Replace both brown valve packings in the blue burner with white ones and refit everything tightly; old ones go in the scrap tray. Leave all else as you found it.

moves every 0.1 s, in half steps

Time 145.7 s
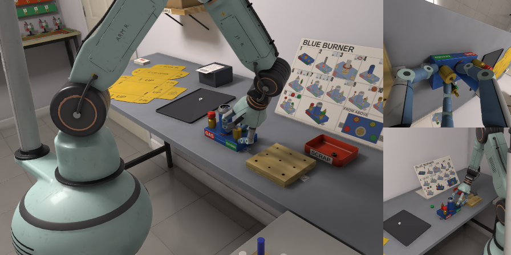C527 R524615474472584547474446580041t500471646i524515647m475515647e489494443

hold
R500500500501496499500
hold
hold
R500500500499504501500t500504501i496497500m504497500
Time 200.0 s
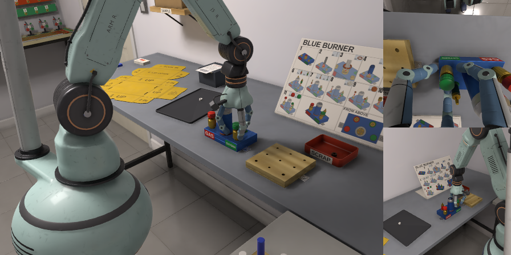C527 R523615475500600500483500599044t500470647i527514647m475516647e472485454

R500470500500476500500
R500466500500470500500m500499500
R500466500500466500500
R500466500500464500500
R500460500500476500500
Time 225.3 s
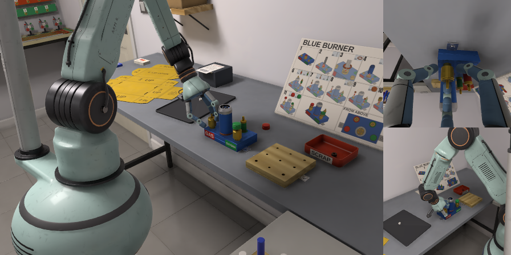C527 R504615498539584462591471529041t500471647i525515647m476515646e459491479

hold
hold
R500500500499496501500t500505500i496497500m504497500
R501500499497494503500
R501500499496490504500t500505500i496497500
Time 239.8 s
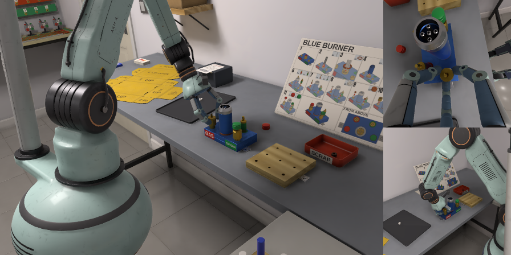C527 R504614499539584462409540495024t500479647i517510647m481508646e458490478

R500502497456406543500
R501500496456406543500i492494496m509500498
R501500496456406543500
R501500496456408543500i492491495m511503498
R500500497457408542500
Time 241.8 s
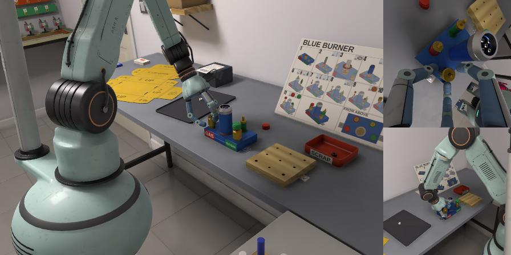C527 R504614498539584462437495423042t500471647i525514647m476515646e458491478

R500500500539584460500
R500500500540584461500
R500500500540586461500
R500500500539586460500
R500500500537584461500
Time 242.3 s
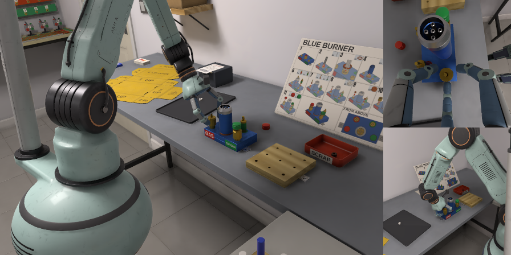C527 R504614498539584462409541496041t500471647i525514646m476515646e458491478

R500500500539586460500
R500500500539584460500
R500500500539584460500
R500500500540584461500
R500500500539582462500
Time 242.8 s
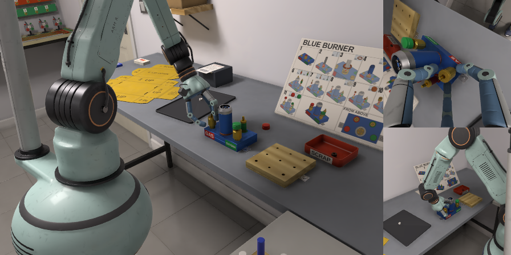C527 R504614499539584462449554567041t500471647i525514646m476515646e458491478

R500500500539584460500
R500500500537584461500
R500500500539584462500
R500500500540584461500
R500500500539584460500
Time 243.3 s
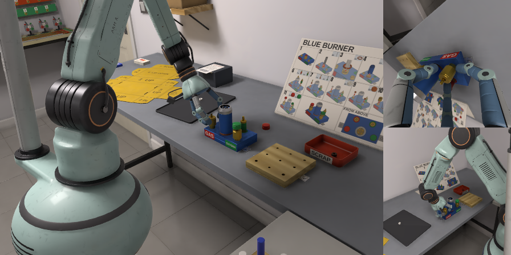C527 R504614498539584462541521589041t500471647i525514646m476515646e458491478

R501500499535566475500
R504498496530532504500
R506496494527508523500
R504496493527502529500
R504498496527500529500
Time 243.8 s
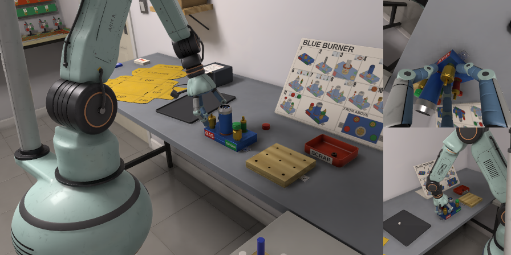C527 R504614498522595478560505580041t500471647i525514646m476515646e460486470

R504498498529500528500
R504498496527500526500
R504498496529500528500
R503498497522500521500
R503500500510500510500
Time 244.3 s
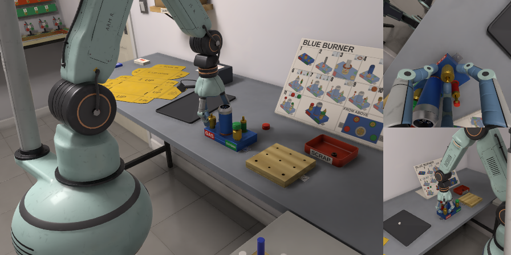C527 R505614497502600499559500581041t500471647i525514646m476515646e463484462

hold
hold
hold
Rt500506500i497498501m503497501
R499500501
Rt500506499i496498500m504497500
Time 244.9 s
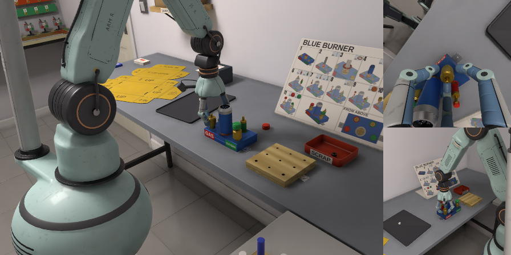C527 R505614498500600500559500581036t500475647i523513647m477513647e464484462

Rt500506500i495497500m505497500
Rt500506500i495497500m506497500
Rt500505500i495498500
Rt500501500i495497500m506497500
Ri495497499m501500499
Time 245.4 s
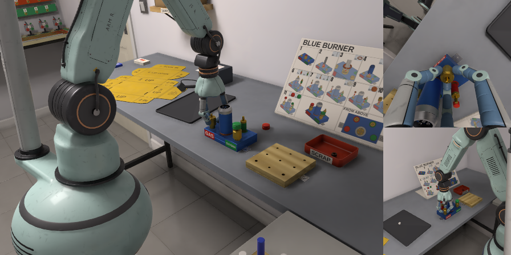C527 R505614498500600500559500581023t500481647i517510647m482510648e464484462

Rt500503499i497499499m504498498
Rt500507497i494497497m508495496
Rt500509497i492496496m510494496
Rt500508497
R500500500500492500500
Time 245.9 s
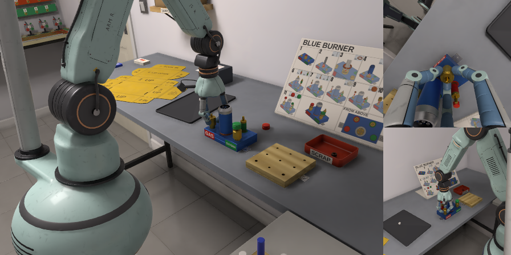C527 R505614498500600500559500581021t500482647i516509647m483510647e464484462

R500500500500480500500
R500500500501458501500m509494495
R500500500501436501500
R500500500500420500500
R499500501500416500500t500508496i491495495m510493495
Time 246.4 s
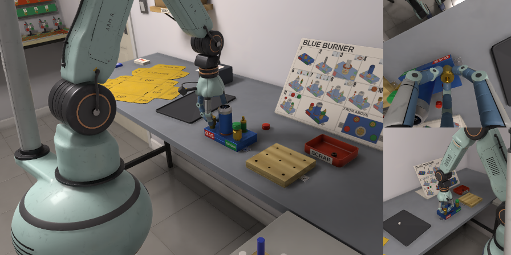C527 R505614498500600500525500597021t500482647i516509647m483509647e464484462

R499498501500434500500t500509495i490494494m511493494
R500496500500466500500t500510495i490494494m512493494
R500494500t500510496i490494495
R500494500t500507498i493496497m509495496
R500494500
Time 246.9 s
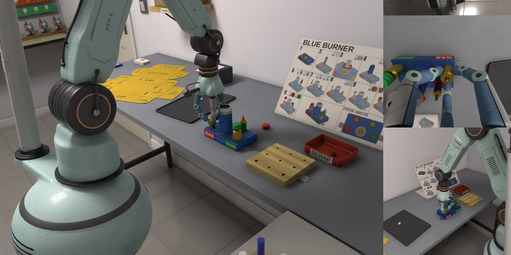C527 R505613498500600500486500599021t500482646i516509646m483509647e463484461

Rt500507497
hold
hold
R500486500500504500500
R500474500500510500500
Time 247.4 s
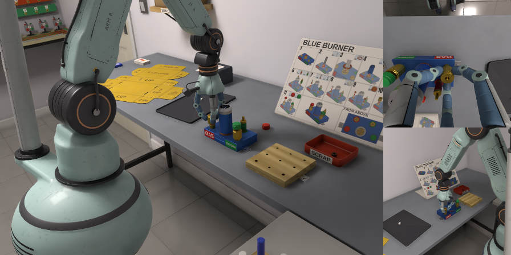C527 R505611498500600500488500599021t500482647i516509646m483510647e462483461

R500470500500520500500
R500476500500530500500t500508497i491495496m509493496
R501478501500536500500t500509496i490494495m511493495
R501478501500536500500t500510496i489494495m512492494
R501476501500528500500
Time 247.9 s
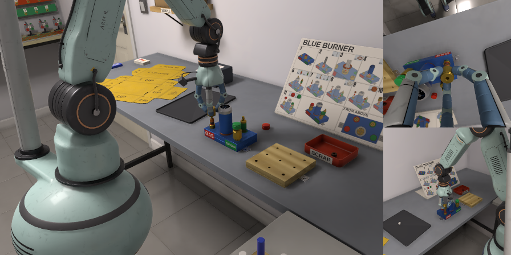C527 R505605498500600500515500599021t500482647i516509646m483509647e459481457

R507474507500522500500
R529484525
R553502546
R568520557
R572532561500500500500
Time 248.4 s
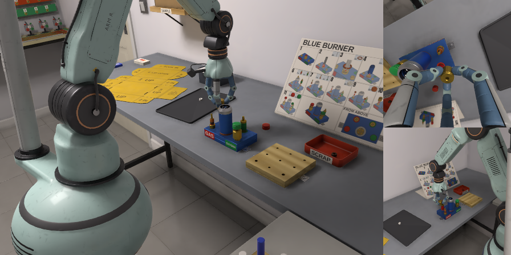C527 R515603506500600500524500597021t500482647i516509646m483509647e465485462

R573540562
R572542561
R563548552
R552556544
R530556526
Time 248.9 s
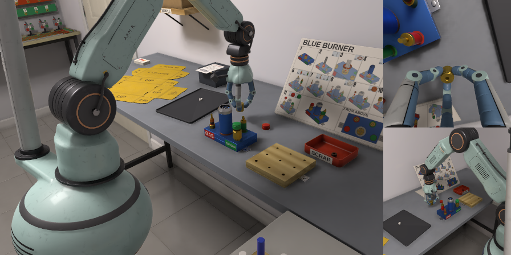C527 R532615521499600500524501597021t500482647i516509646m483509647e480501475

R510552510
R501536501
R499522499
R500510500
hold
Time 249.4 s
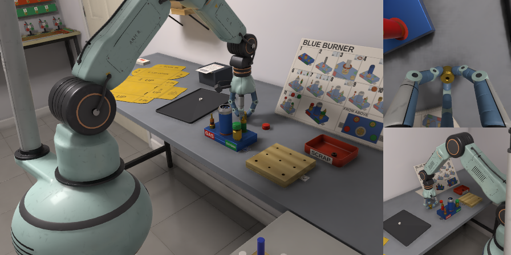C527 R534624523500600500524500597021t500482647i516509646m483509647e483507478

hold
Rt500507497i492494496m509494496
Rt500502499i497498499m503498499
Rt500499500i501501500m499501500
Rt500497500i503502500m497502500
Rt500495500i504503500m496502500
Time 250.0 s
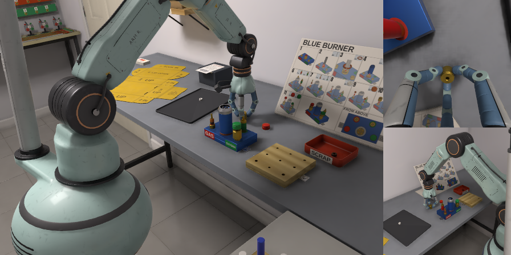C527 R534624523500600500524500597025t500480647i518510647m482511647e483507478

Rt500493500i505503500m495503500
Rt500496500i503502500m497502500
hold
R500496500
R500482500
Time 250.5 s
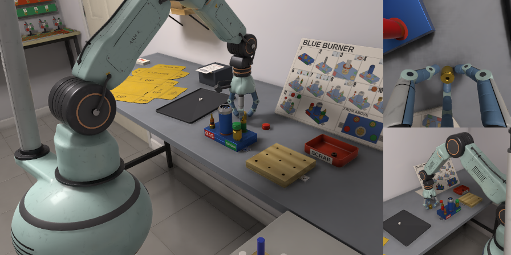C527 R534624523500600500524500597035t500475647i522513647m478513647e483507478

R499464499
R488444489
R474434478m501499499
R455436463
R440444450
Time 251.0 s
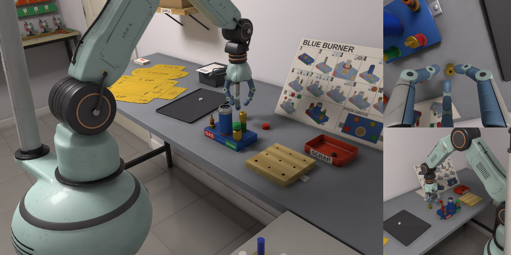C527 R528610518500600500524499597034t500475647i522513647m479512647e476496472

R432452443
R429456441
R428464439
R432476443
R444506454
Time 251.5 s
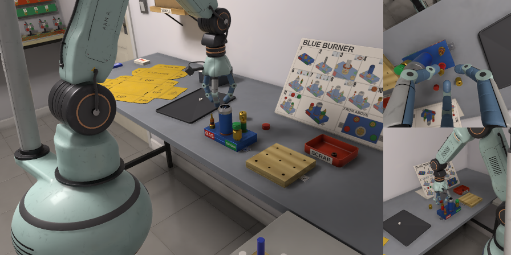C527 R510599502501600501524499597034t500475647i522513647m479512646e460481458

R461538468
R484554485
R496552496
R500544500
R500530500
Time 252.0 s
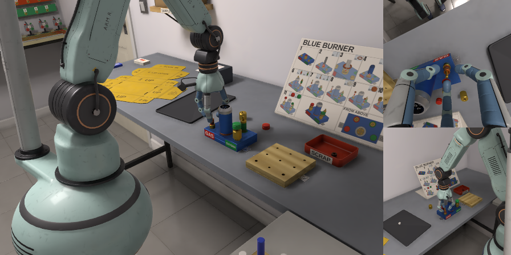C527 R505610498500600500524500597034t500475647i522513647m479512646e462483460

R500518500
hold
hold
hold
Rt500506500i496497500m504498500
hold
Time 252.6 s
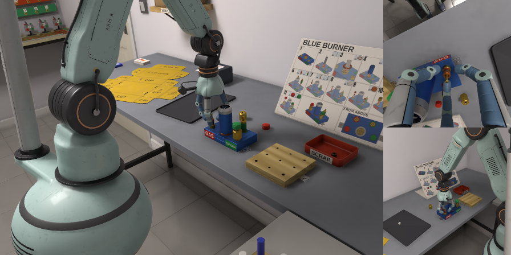C527 R505613498500600500524500597032t500476647i521512647m479512646e463484461

Rt500506500i496497500m504498500
R501500499t500506500i495497500m504498500
Rt500506500i495498500m504498500
Rt500506500i495498500m504498500
Rt500506500i495497500m504498500
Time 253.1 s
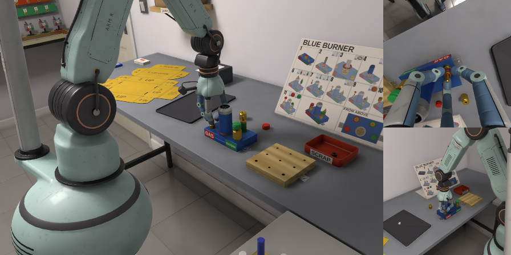C527 R505613498500600500524500597014t500487647i514508647m486508646e464484461

Rt500506500i495497500m504498500
Rt500506499i495497499m504497500
Rt500503498i497498498m503498498
Rt500505497i494496496m506496496
hold
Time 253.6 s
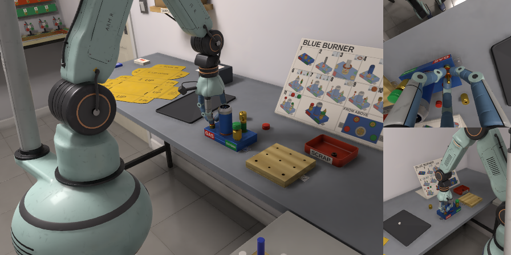C527 R505613498500600500524500597009t500490647i511506647m487507646e464484461

R500494500i494497497
R500484500
R500472500
R500462500
R505458513
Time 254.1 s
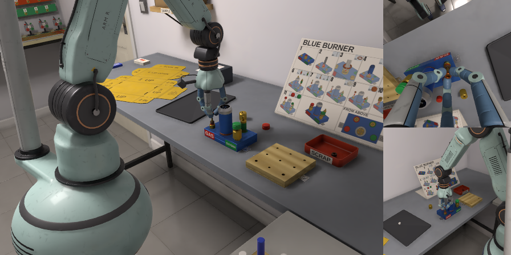C527 R505607498500600500524500597009t500490647i511507647m487507646e461482459

R511460532
R520478558
R529502580
R533520590
R533528593
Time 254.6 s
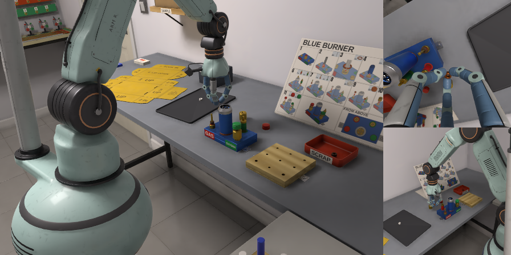C527 R510604514500600500524500597009t500490647i511507647m487507646e464486466

R530534587
R526542577
R520546558
R511542529
R503528508
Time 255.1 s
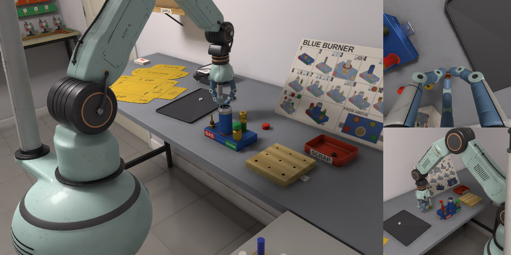C527 R516616532500600500524500597009t500490647i511507647m487507646e473499479

R500514500
hold
R500500500
hold
R500508500
R500524500
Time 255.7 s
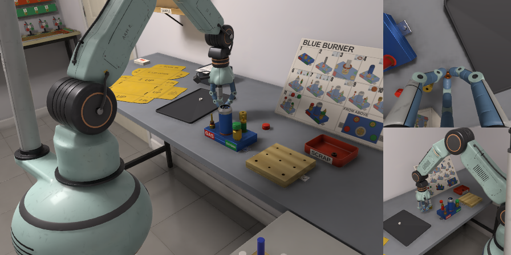C527 R516618532500600500524500597009t500490647i511507647m487507646e473500480

R500534500
R500536500
R500530500
R500520500
R500510500
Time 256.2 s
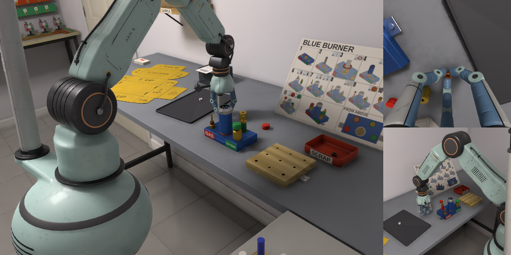C527 R517625532500600500524500597009t500490647i511507647m487507646e476504483

hold
hold
Rt500502499i497499499m503498499
Rt500499500i500499500m501500500
Rt500498500i502501500m498501500
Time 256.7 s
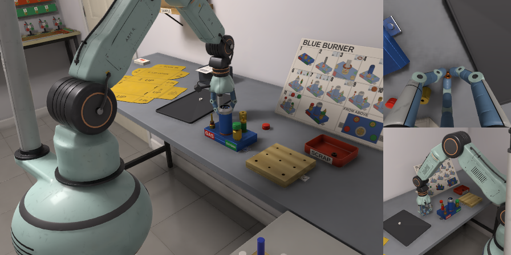C527 R517625532500600500524500597011t500489647i512507647m487508647e476504483

Rt500496500i504502500m496502500
Rt500490500i507504500m493504500
Rt500489500i508504500m492505500
Rt500490500i507504500m493504500
Rt500493500i505503500m494503500
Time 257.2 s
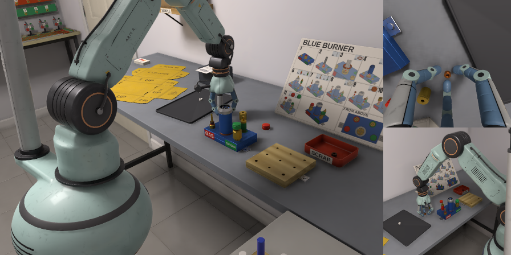C527 R516626532500600500524500597030t500477647i520511646m479512646e476504483

R500492500t500498500i501501500m500500501
R500476500t500504499i496498499m504498499
R495456487t500507498i493496498m507496498
R489444468
R482438447t500499500i500500501m501500500
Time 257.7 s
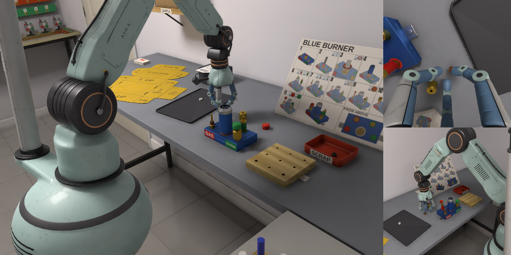C527 R515616527500600501524499597020t500482645i515509645m483510645e473498479

R476444430t500501500i498499499m503498499
R473448421t500498501i501501501m499501501
R471454420t500502500i497498499m502498500
R471460420i497498499m502499499
R471466417t500500501i500500501m500500501
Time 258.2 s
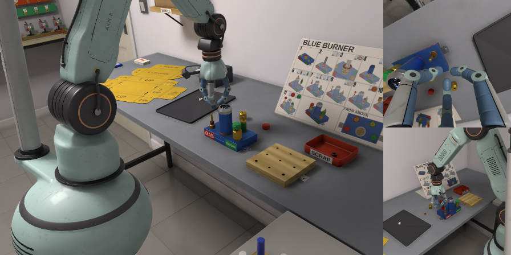C527 R508603506500600501524499597018t500482645i513508645m485509645e462484462

R476490430t500498502i504502502m498501502
R485524458t500498501
R495548485
R500554497
R500548500
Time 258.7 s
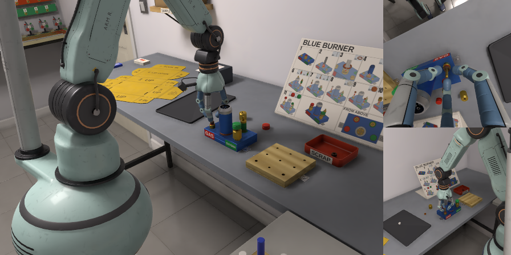C527 R505612498500600500524500597024t500480647i517510647m483510647e462483460

R499538499
R499522499
R500510500
hold
hold
Rt500505500i495497500m505497500
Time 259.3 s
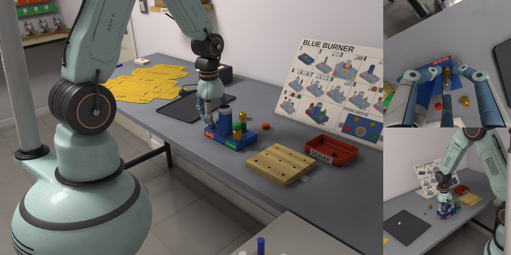C527 R505616498500600500524500597024t500480647i517510647m483510647e465485463

hold
Rt500505500i495497500m505497500
Rt500505500i495497500m505497500
Rt500505500i495497500m505497500
Rt500501500i497498500m502499500
